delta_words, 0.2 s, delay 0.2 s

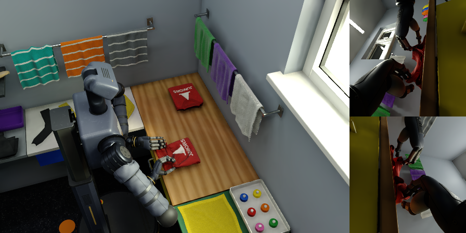R -22 1548 1110, 93 21 31, -15 -56 81, 22, tips 15 28 124, 21 66 125, 4 65 125, -13 68 123, -29 68 110. L -80 1547 1251, 93 21 30, -37 56 74, 23, tips 15 -29 124, 21 -66 125, 4 -67 125, -13 -68 123, -28 -68 110. Base. Camera 2397, 0 73 69, 100 1 0

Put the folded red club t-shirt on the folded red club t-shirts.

R left 8 up 3 near 8 open 9t500495501i500504500m500505501r500502499l501504499 L left 11 up 2 away 2 open 8t500505500i500497500m500497500r500497500l501496499 B500500500
